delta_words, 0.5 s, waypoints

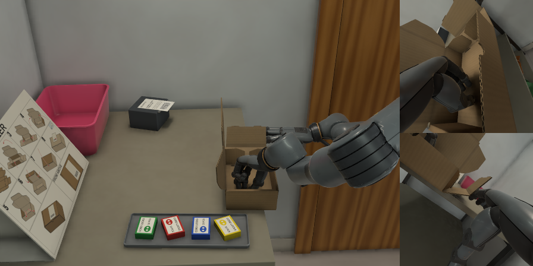R 226 814 1258, -56 83 3, -82 -56 3, 96, tips 17 -31 111, 31 122 113, 6 125 113, -20 124 109. L 110 776 1033, -30 95 -7, 42 6 -91, 18, tips 17 -30 123, 25 -64 124, 6 -64 125, -13 -40 67. Base. Camera 1577, -1 50 87, 100 3 0

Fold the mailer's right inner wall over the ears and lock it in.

R left 4 up 67 near 30 tipaway 1 ccw 10 tipright 16 close 4t499536515i499481508m500488504r500493505 L right 2 down 17 near 7 tipnear 1 tipright 1 open 5t499505501i500500500m500500500r500500500
